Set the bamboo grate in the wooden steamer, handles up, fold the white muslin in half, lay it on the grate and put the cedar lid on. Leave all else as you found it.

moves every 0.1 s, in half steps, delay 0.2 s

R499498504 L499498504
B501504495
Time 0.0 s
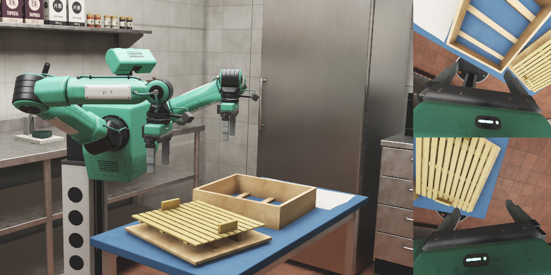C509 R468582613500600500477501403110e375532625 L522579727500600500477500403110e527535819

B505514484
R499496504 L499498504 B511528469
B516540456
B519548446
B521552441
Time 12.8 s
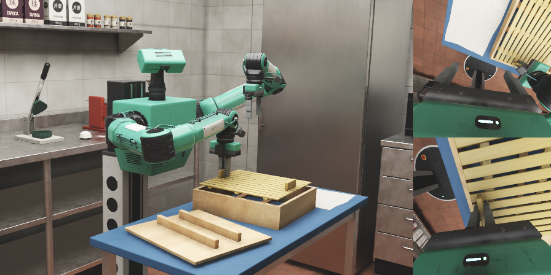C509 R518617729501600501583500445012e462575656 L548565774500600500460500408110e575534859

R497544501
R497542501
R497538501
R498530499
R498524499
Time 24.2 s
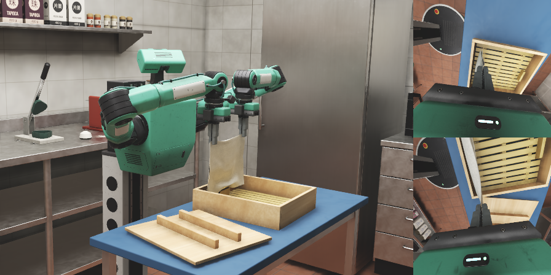C509 R506582704500600500584500445003e431544652 L536582750500600500583500445002e572530835

hold
hold
hold
R500498504 L500498504
R502500505 L502500505
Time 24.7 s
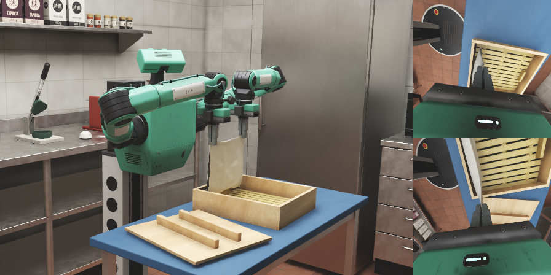C509 R506581704500600500584500445003e431544652 L536582750500600500583500445002e572530835

L500500504
hold
hold
hold
hold
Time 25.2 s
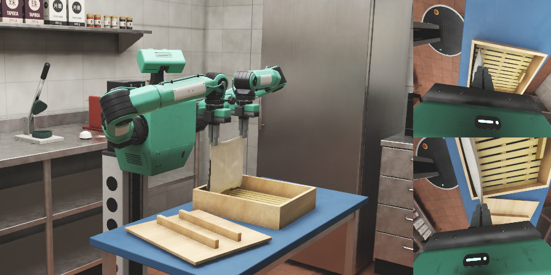C509 R506582704500600500584500445003e432544652 L536582750500600500583500445002e572530835

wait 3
R502516501 L504518501
R509538499 L509540499
R517554494 L519554494
R527560487 L528558487
R536558479e522522498 L536556479
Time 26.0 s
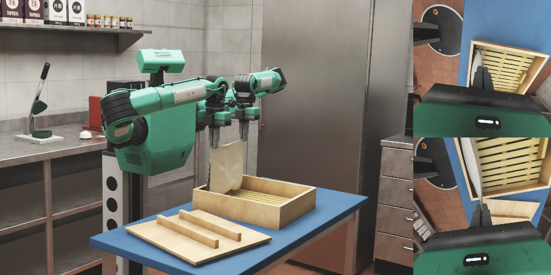C509 R508587703500600500583500445003e433547651 L538588750500600500583500445002e574534835

R542552473 L542552473
R547548471 L546550470
R548548469 L548550469
R546548470 L548548469
R546548470 L547548471
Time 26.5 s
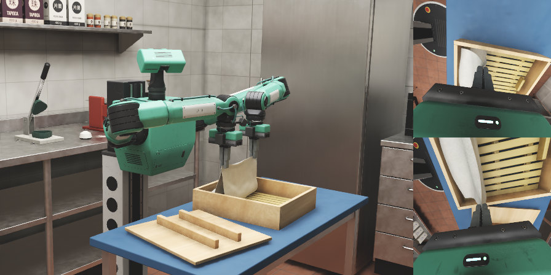C509 R519603696500600500583501445003e440554651 L549604743500600501583501445002e577544830

R546546470 L547546473e504528478
R547548471 L547546471
R547548471e536522507 L546548470
R546548470e535520509 L548548469
R546548470e537522510 L547548471
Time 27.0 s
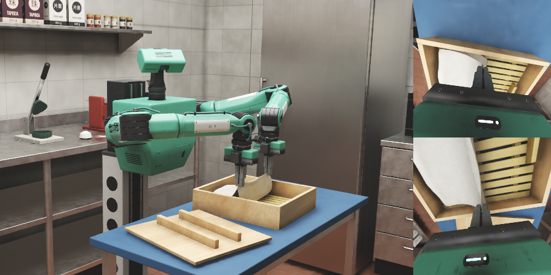C509 R533617687500600501583501445003e448561652 L563618734500600501583501445002e578552823

R546546470 L545546472
R542540473 L542540473
R536534477 L537536476
R529524481498500499500 L531526482
R522516487 L522516487
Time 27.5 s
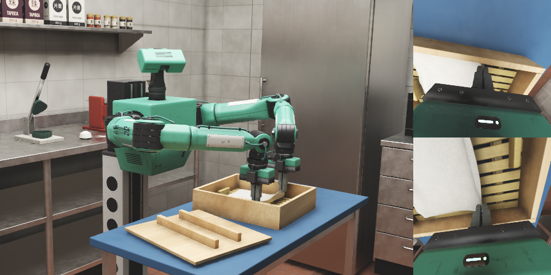C509 R546630679500600501583501445003e457567654 L576631725500600501583501445002e578561816

R510508495 L511506493
hold
R499496502
hold
R499498502
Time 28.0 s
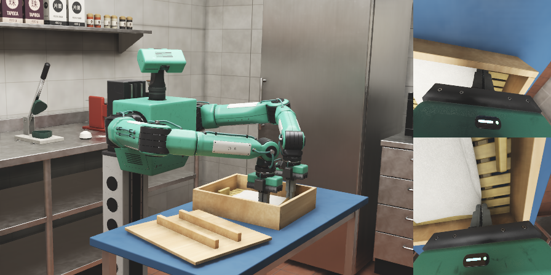C509 R550634676500600500583500445003e460568655 L580634722500600500583500445002e577563814

hold
R499498502500500500517 L499500502500500500518
R503498499 L502500501
R505498498 L504498500
R504498500 L505496498
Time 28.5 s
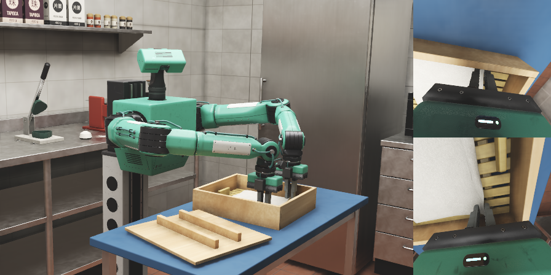C509 R550634676500600500583500445020e460569655 L580635722500600500583500445020e577563814

R508492497 L508492495
R514482490 L514484490
R517466489 L518466492
R514444492e513472511 L517444496
R501422492500502500500 L507422505
